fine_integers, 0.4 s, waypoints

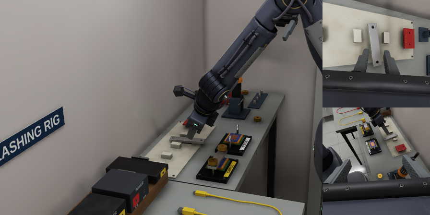R 360 -114 289, 23 78 -59, 96 -27 1, 110. L 522 189 50, 44 -40 -80, -11 -91 40, 31. Camera 69 1428 619, 38 -86 -35, -92 -39 -5
35999,-11424,28896,-19095,-14585,-9831,11000,52154,18894,4998,26399,-126,6492,3130

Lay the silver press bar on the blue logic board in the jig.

35997,-11401,28904,-19094,-14586,-9849,11000,52704,17887,5743,28964,8,11712,3130
